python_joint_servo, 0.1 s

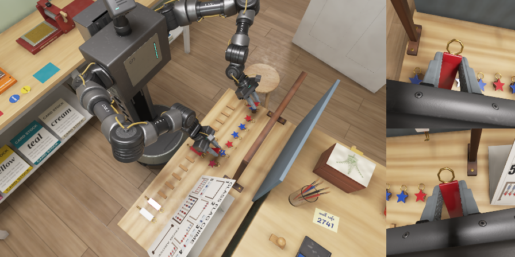R joints 108 20 -114 111 -57 -32 -15, 618 -108 163, 66 14 -74, 21 -98 0, 27. L joints 110 32 -120 114 -52 -37 -19, 640 207 173, 73 -6 -68, -8 -100 0, 27. Torso joints 674. Base. Camera 767 -461 1143, -28 35 -90, 80 59 -2
right.servo_j([1.877, 0.350, -1.998, 1.942, -0.999, -0.565, -0.255])
right.gripper.move(0.027)
left.servo_j([1.921, 0.550, -2.101, 1.986, -0.900, -0.654, -0.335])
left.gripper.move(0.027)
torso.move(0.674)
base.move(0.000, 0.000, 0.000)

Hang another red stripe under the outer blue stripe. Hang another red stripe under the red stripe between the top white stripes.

right.servo_j([1.863, 0.265, -2.000, 1.862, -0.895, -0.697, -0.324])
right.gripper.move(0.021)
left.servo_j([1.889, 0.674, -2.115, 1.946, -0.635, -0.772, -0.638])
left.gripper.move(0.021)
torso.move(0.673)
